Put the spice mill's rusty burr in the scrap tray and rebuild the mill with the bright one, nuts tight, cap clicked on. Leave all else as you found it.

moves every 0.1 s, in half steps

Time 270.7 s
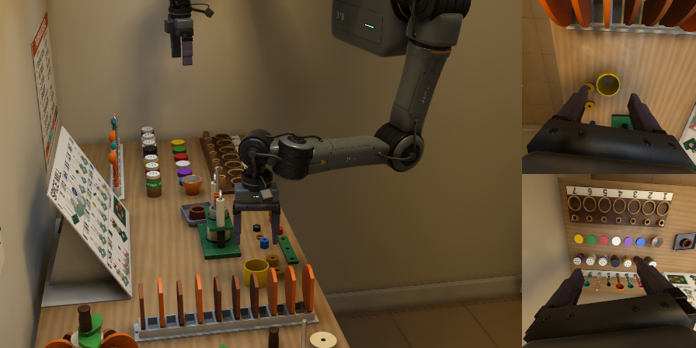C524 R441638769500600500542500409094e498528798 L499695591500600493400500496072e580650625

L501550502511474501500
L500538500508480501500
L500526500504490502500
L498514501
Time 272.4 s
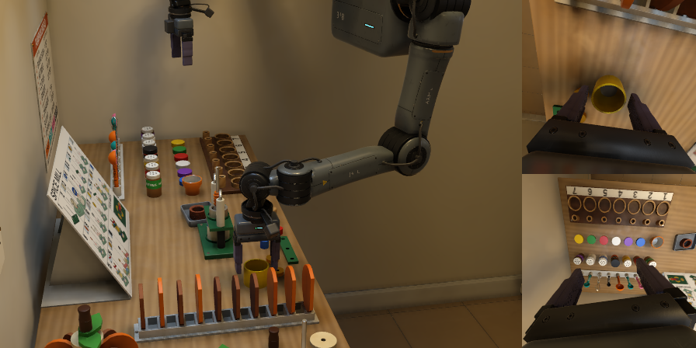C524 R441638770500600500542500409094e498528798 L499713592500600500402500481072e583650619

hold
L500500500500500500460
L500500500500500500460
L500500500500500500460
hold
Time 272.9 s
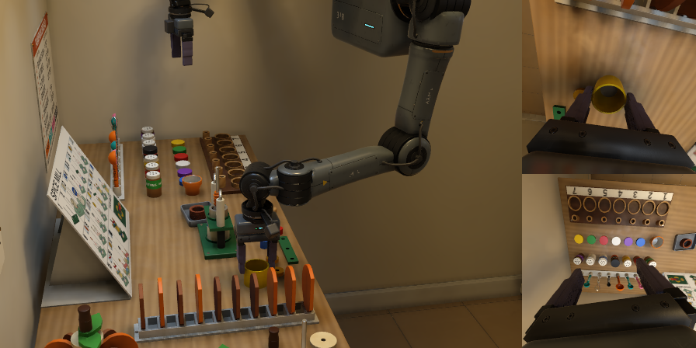C524 R441638770500600500542500409094e498528798 L499713592500600500402499481057e583650619

L500500500500500500490
L500500500500500500490
L500500500500500500490
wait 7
Le507502509
hold
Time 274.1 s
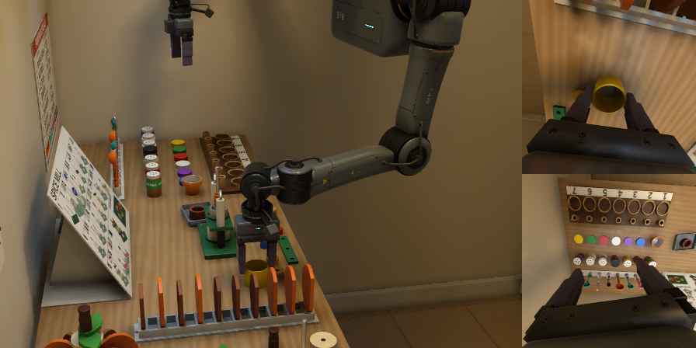C524 R441638769500600500542500409094e498528798 L499713591500600500402500481057e583650620

hold
L500500500500500500500e506500508
Le506500511
L500496503
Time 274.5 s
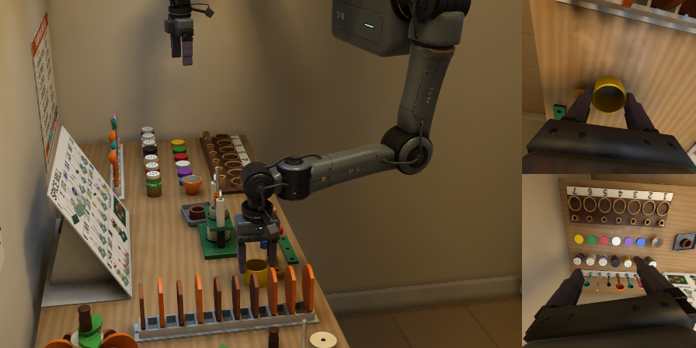C524 R441638770500600500542500409094e498528798 L499713592500600500402500481057e584650622

L500482500
L500460497
L500430500
L500408500e496500505
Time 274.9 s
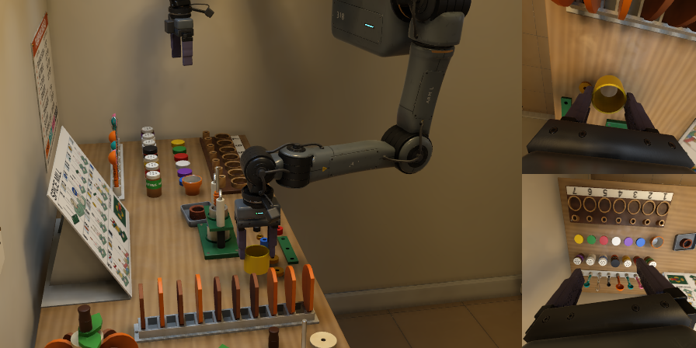C524 R441638770500600500542500409094e498528798 L499701592499600500402499481057e584650623

L500396500e492498499
L500392503
L495392509
L493404513
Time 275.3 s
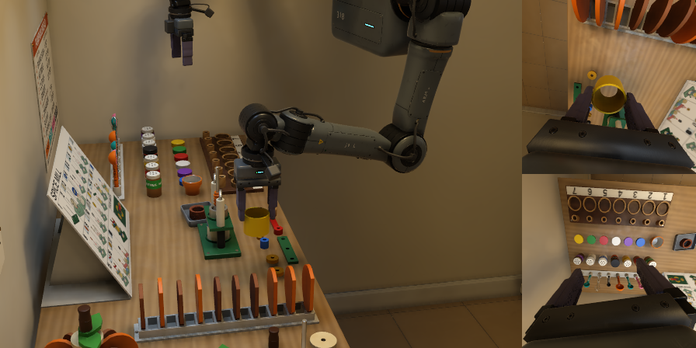C524 R441638770500600500542500409094e497528798 L499677593499600500402499481057e581650623

L495444509e482498486
L497484502
L502500499
hold
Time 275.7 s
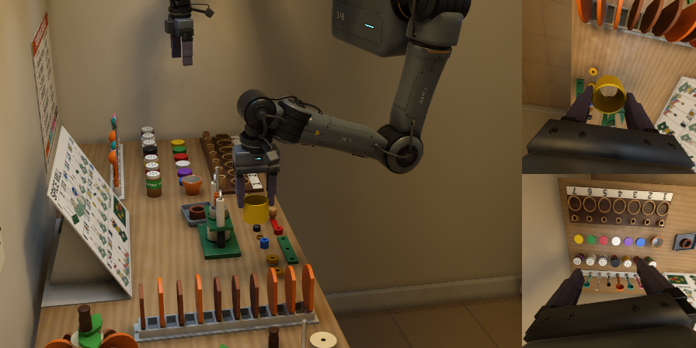C524 R441638769500600500542500409094e498528798 L499673594500600500402500481057e579650622

hold
hold
L486494505498500507500
L473488511497500515500
L461482515497500522500
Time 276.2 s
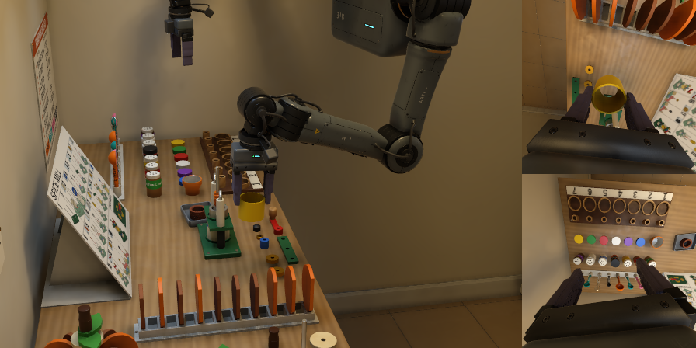C524 R441638769500600500542500409094e498528798 L496671595494600499402494481057e579650622

L452478517495500529500
L446476519493500533500
L445474520493500533500
L443472521493500533500
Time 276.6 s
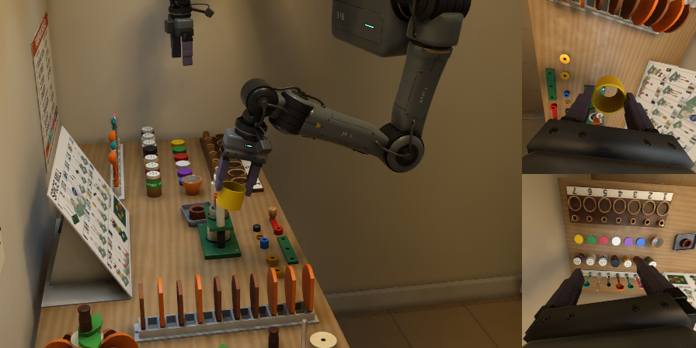C524 R441638770500600500542500409094e498528798 L484666599471596494406471482057e580650624

L442470523493500536500
L443470521493500536500
L445470520494500535500
L446470519495500532500
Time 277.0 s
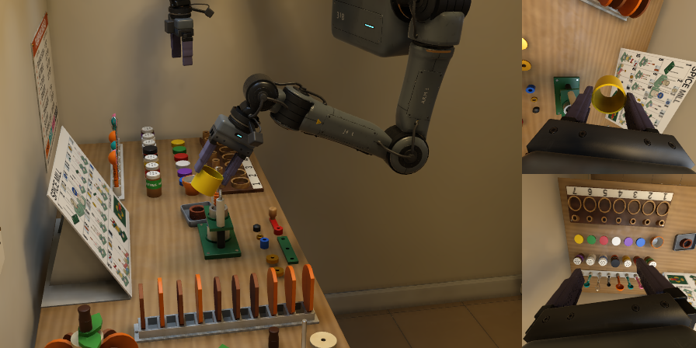C524 R441638770500600500542500409094e498528798 L472660604447584489418446484057e583650621

L449472519493500531500
L461478515495500526500
L473484511498500520500
L485492509
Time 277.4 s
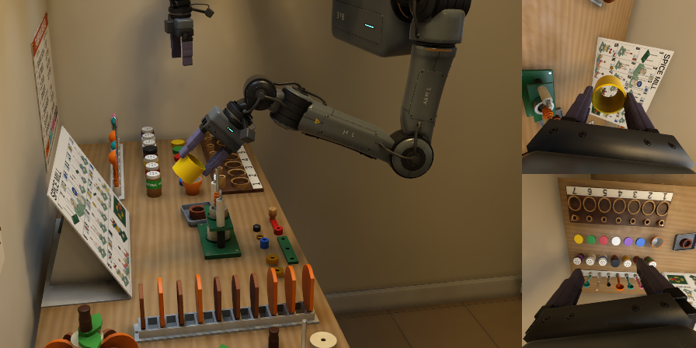C524 R441638769500600500542500409094e498528798 L463655607433573487429431486057e584650614

L494496502500500503500
hold
L502502499
hold
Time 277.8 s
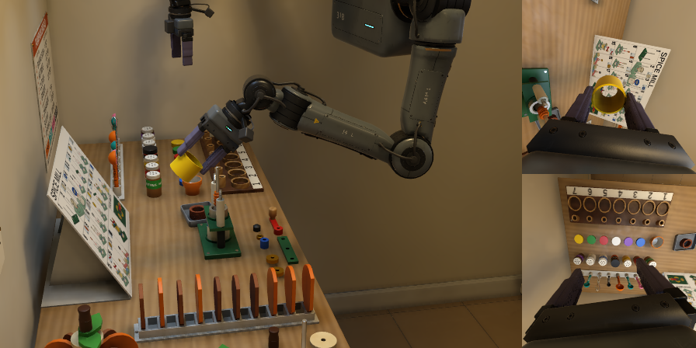C524 R441638770500600500542500409094e498528798 L462654608431571487431429486057e584649613

L500500500e501496482
Le501492459
Le500490452
Le496488455
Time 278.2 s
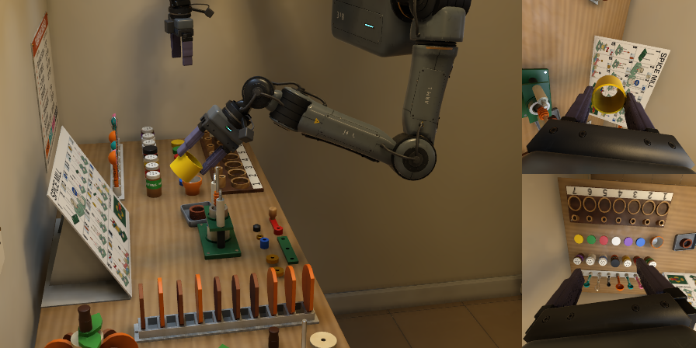C524 R441638769500600500542500409094e498528798 L462654608431571486431429486057e584648605

Le494486454
Le490484452
Le488480451
Le486476450
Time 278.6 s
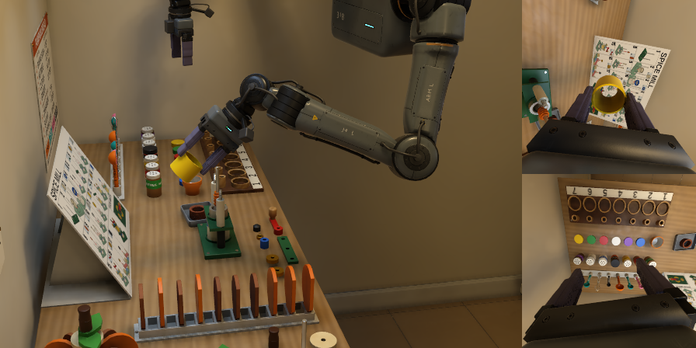C524 R441638769500600500542500409094e497528798 L462654608431571486431429486057e582644594

Le482472448
Le480468445
Le477464444
Le476458443
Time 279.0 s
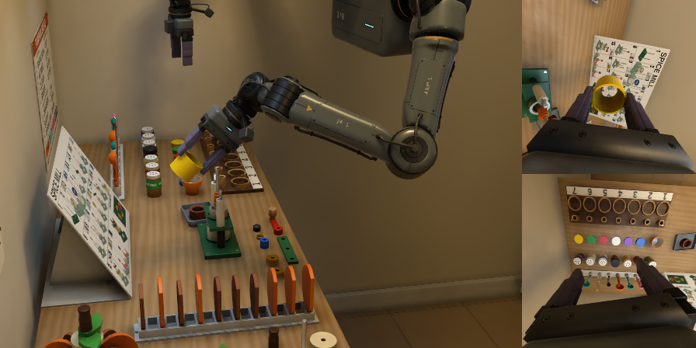C524 R441638770500600500542500409094e497528798 L462654608431571486431429486057e577636581

Le474452444
L498500501500500500500e473446445
Le471442447
Le469438451
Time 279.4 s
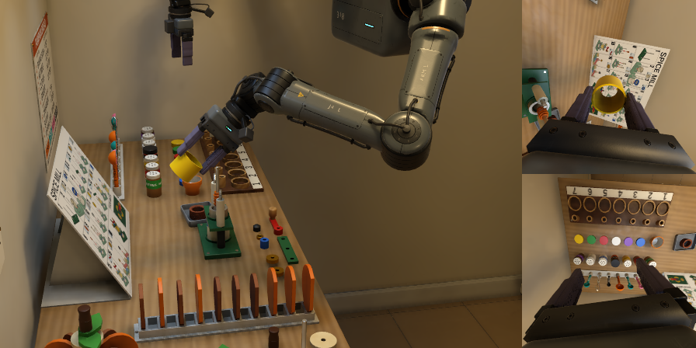C524 R441638770500600500542500409094e497528798 L462654608430570486431429486057e571624568

Le469434453
Le468432459
Le467432465
Le467430470
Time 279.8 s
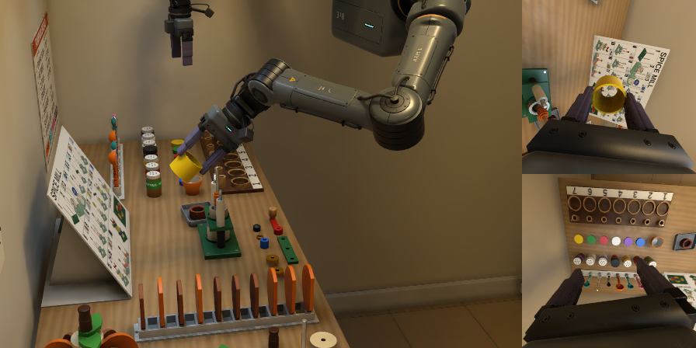C524 R441638769500600500542500409094e497528798 L462654608430570486431429486057e564609559

Le468428475
Le467428480
Le468432485
L500500500
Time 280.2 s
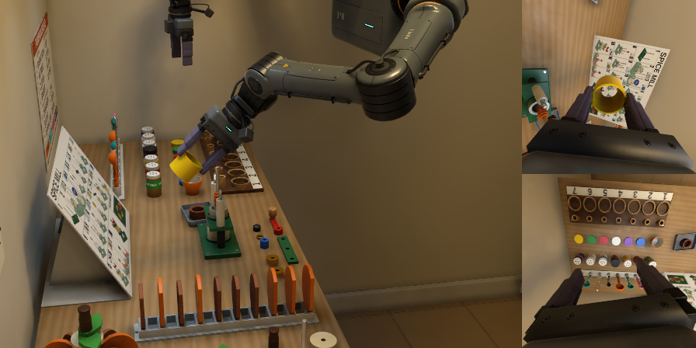C524 R441638769500600500542500409094e497528798 L462654608430570486431429486057e557593555

hold
L501500502
hold
hold
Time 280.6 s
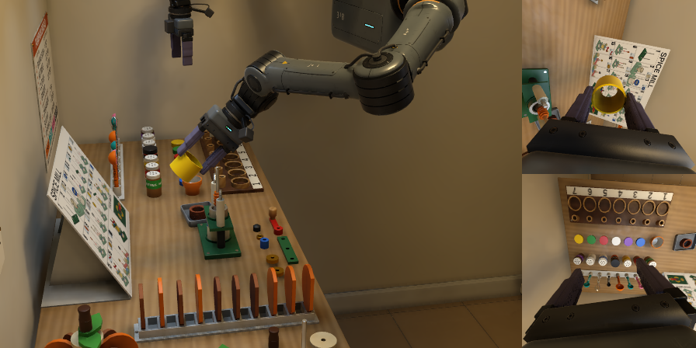C524 R441638769500600500542500409094e498528798 L462654608431571486431429486057e556592555

L505500514502500493500
L509498528503502485500
L512498539504500476500e445494533
L516498543505500471500e434486542
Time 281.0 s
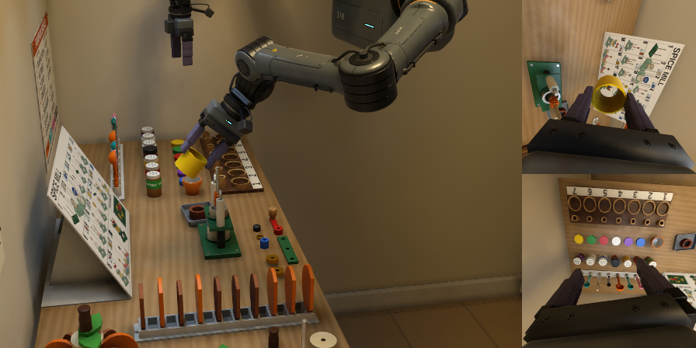C524 R441638770500600500542500409094e497528798 L464654614440580489422439485057e550592559

L517496545505500468500e430474544
L520496545506500465500e430458544
L520494545507500464500e436454545
L520494545507500464500e443456547
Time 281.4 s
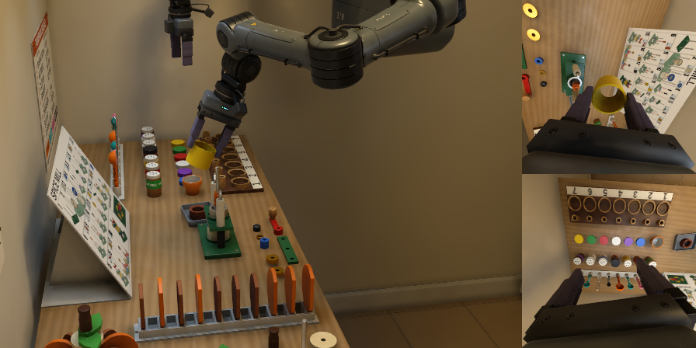C524 R441638769500600500542500409094e498528798 L469653624463593493409463482057e536585568

L521494547506500465500e449452545
L521496547506500465500e451448548
L520500545507500467500e457456549
L518506542507500469500e466466544
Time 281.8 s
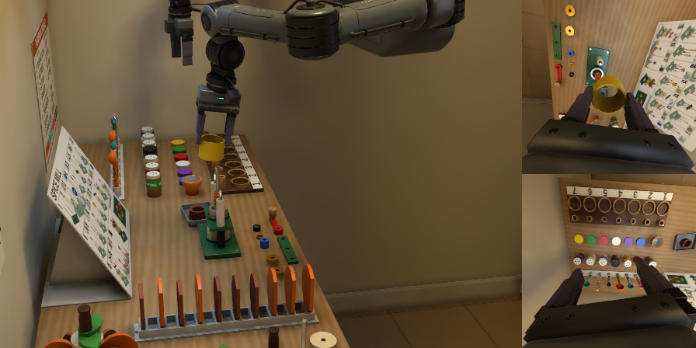C524 R441638770500600500542500409094e497528798 L473653635488599498403488481057e525574578

L513520530506500475500e472480539
L509532518504500482500e484490528
L503528508503500490500e489496519
L501518502e493494508
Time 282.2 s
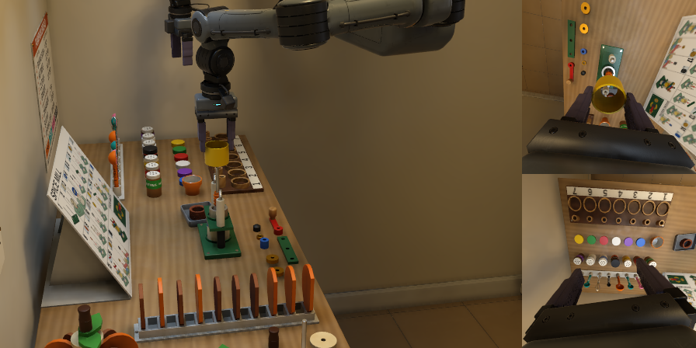C524 R441638770500600500542500409094e497528798 L475658638500600500402500481057e521571585

L500508500
hold
hold
hold
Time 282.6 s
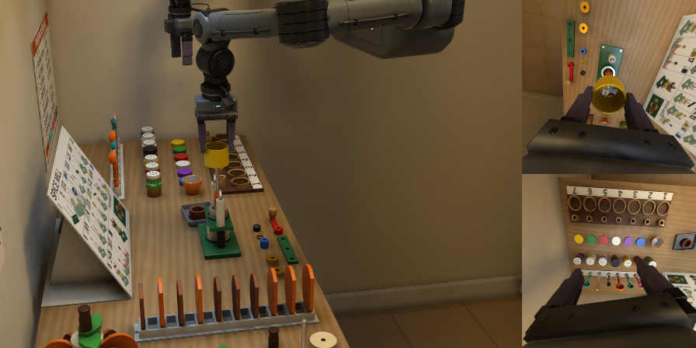C524 R441638769500600500542500409094e498528798 L475659638500600500402500481057e521571585

hold
hold
L500508500
L503520500e495498504
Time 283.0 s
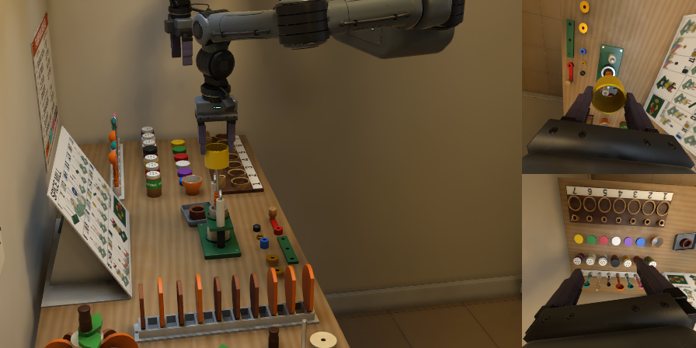C524 R441638769500600500542500409094e498528798 L475660638500600500402500481057e521571585

L503536500e492496509
L500548500e491502512
L498556501e496516511
L500562500
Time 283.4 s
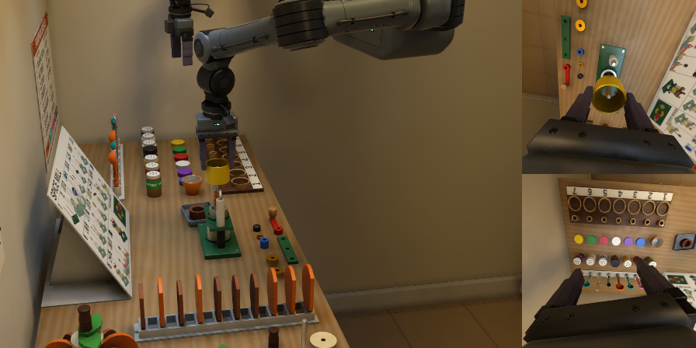C524 R441638769500600500542500409094e498529798 L475670638500600500402500481057e519572587

L500564500
L500562500
L500554500
L500546500
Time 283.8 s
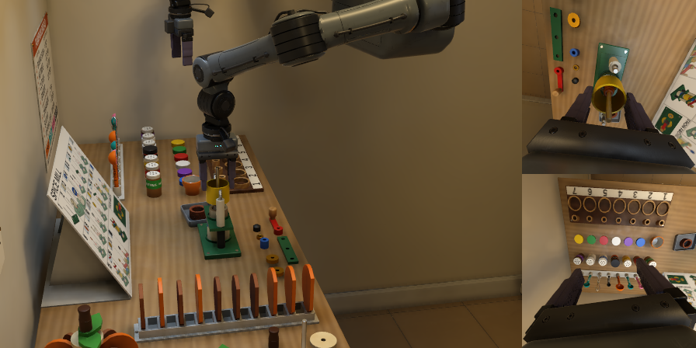C524 R441638770500600500542500409094e498528798 L475685638500600500402500481057e519580590

L500532500
L500518500
L500510500
L500508500
